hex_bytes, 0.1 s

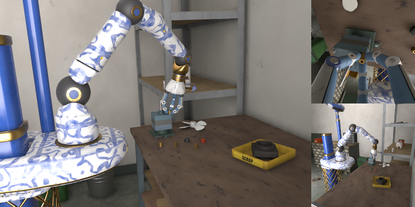R 53 303 1221, -25 96 14, -21 9 -97, 12, tips 0 -14 148, 11 6 145, -13 7 148. Base. Camera 420, -1 21 98, 100 5 0

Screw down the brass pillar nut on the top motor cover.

800800800809807557DD08007BC7FE82B81D8017D88127FD800800800
